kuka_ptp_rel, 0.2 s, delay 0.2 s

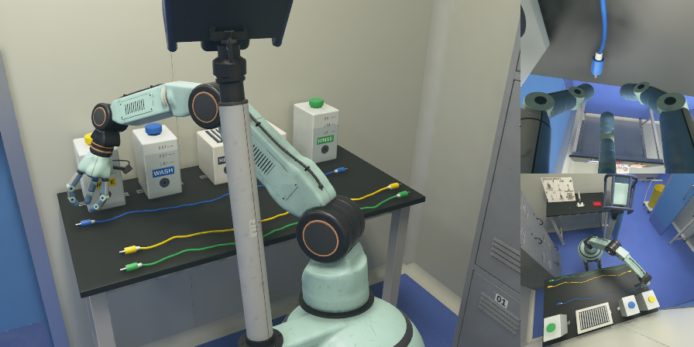R joints -35 37 63 15 58 -132, 501 446 874, -1 40 -92, -93 33 15, 35, tips 0 -26 146, 22 13 147, -22 13 147. Torso joints 117. Base. Camera -784 524 1521, 82 -39 -43, -43 -90 -1

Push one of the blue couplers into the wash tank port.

PTP_REL {A1 0.31, A2 -0.02, A3 0.18, A4 1.17, A5 0.14, A6 -2.99}
GRIP(36.2)
